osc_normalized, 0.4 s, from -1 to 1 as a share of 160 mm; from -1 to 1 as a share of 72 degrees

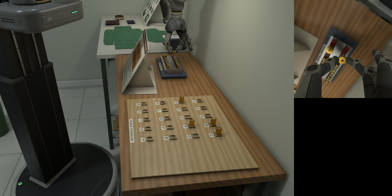R 408 567 913, 0 0 -100, 52 86 0, 19, tips 0 -24 176, 30 95 176, 0 18 177, -30 98 176. Base. Camera 842 -622 1372, -38 76 -53, 89 45 0

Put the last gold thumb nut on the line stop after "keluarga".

[0.000, 0.007, -0.025, -0.002, 0.000, -0.008, 0.95, 0.000, 0.007, -0.007, 0.000, 0.000, 0.000, 0.000, 0.004, 0.007, 0.000, -0.018, 0.007, 0.000, 0.000, 0.000]
